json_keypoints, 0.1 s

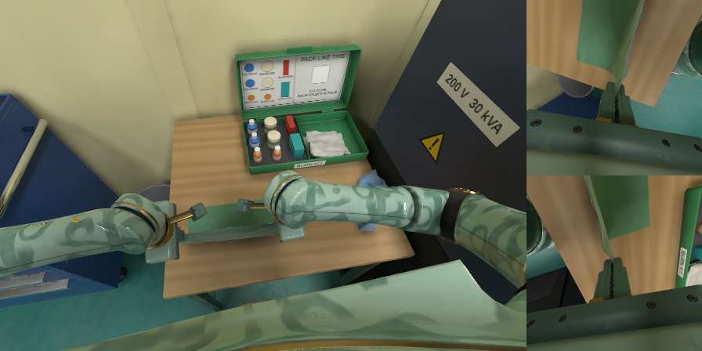R 323 -109 148, 25 -6 -97, 97 -3 25, 2. L 332 141 145, 25 -6 -97, -97 2 -25, 2. Base. Head -11 56. Camera 105 -14 687, 55 -11 -83, -20 -98 0
{"right": {"points": [293.8, -101.3, 264.0, 312.8, -108.3, 145.3, 333.9, -108.9, 150.7]}, "left": {"points": [302.5, 147.4, 260.7, 321.8, 140.7, 141.9, 343.0, 140.3, 147.4]}, "base": [0.0, 0.0, 0.000], "head": [-0.199, 0.980]}

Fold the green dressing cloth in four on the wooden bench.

{"right": {"points": [296.2, -101.7, 264.0, 312.9, -108.4, 144.7, 336.6, -109.2, 150.6]}, "left": {"points": [305.9, 146.8, 260.6, 322.9, 140.4, 141.4, 346.6, 139.9, 147.3]}, "head": [-0.198, 0.980]}
